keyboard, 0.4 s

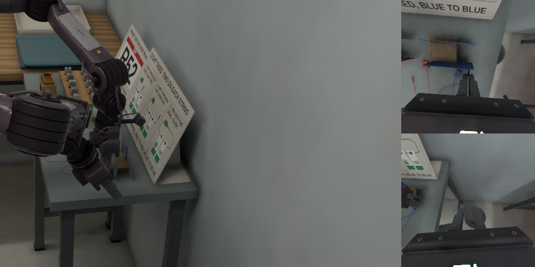R -97 935 1315, 51 82 26, 46 0 -89, 22. L -138 1011 1515, -1 100 0, 30 0 -95, 3. Base. Camera 1050, 6 50 87, 99 -12 0

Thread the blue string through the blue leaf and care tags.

L> d2 w1 z2
